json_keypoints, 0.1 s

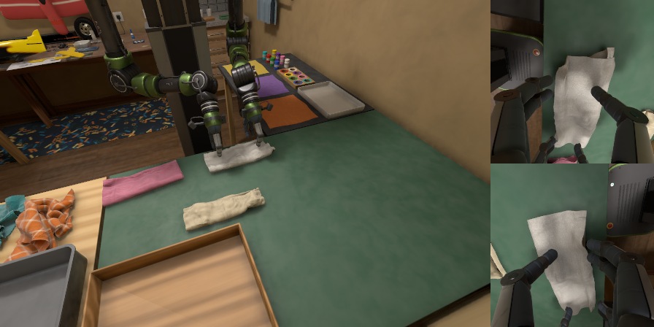R 376 26 53, 11 0 -99, -99 4 -11, 44, tips 0 -31 146, 12 30 147, -12 30 147. L 368 178 52, 9 0 -100, 99 8 9, 57, tips 0 38 146, 12 -36 146, -12 -37 146. Base. Camera 1029 -66 600, -68 21 -70, 33 94 -4
{"right": {"points": [363.2, 25.6, 172.0, 407.6, 24.1, 56.1, 344.1, 26.9, 49.3], "thumb": [0.0, -31.1, 145.6], "index": [11.5, 29.9, 146.6], "middle": [-11.5, 29.8, 146.6]}, "left": {"points": [356.9, 177.9, 172.0, 406.0, 180.6, 55.9, 329.5, 174.6, 49.0], "thumb": [0.0, 37.6, 145.6], "index": [11.5, -36.5, 146.5], "middle": [-11.5, -36.7, 146.4]}, "base": [0.0, 0.0, 0.000]}

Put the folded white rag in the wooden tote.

{"right": {"points": [359.9, 25.8, 160.7, 404.1, 24.4, 44.6, 340.7, 27.2, 38.0], "thumb": [0.0, -31.3, 145.6], "index": [11.5, 29.6, 146.5], "middle": [-11.5, 30.1, 146.6]}, "left": {"points": [356.2, 176.0, 161.6, 404.9, 177.5, 45.2, 327.6, 172.1, 38.8], "thumb": [0.0, 37.9, 145.6], "index": [11.5, -36.8, 146.5], "middle": [-11.5, -37.1, 146.4]}, "base": [0.0, -0.2, 0.000]}
